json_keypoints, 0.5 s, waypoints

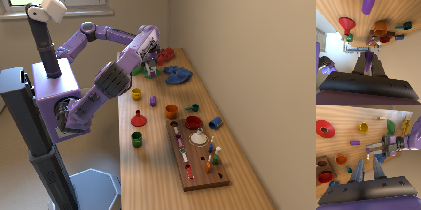R 501 -44 316, 26 46 -85, 15 85 51, 28. L 537 24 200, -16 -86 -49, 96 -26 14, 22. Base. Camera 69 -991 844, 35 71 -61, 90 -45 0
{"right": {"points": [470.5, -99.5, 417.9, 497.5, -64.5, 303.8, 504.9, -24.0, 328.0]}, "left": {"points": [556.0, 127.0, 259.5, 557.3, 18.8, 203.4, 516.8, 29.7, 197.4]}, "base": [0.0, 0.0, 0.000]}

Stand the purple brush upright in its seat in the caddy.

{"right": {"points": [497.5, -51.4, 328.6, 524.5, -16.2, 214.6, 531.9, 24.3, 238.9]}, "left": {"points": [556.4, 127.3, 259.3, 547.0, 22.0, 201.7, 527.9, 27.1, 198.8]}}
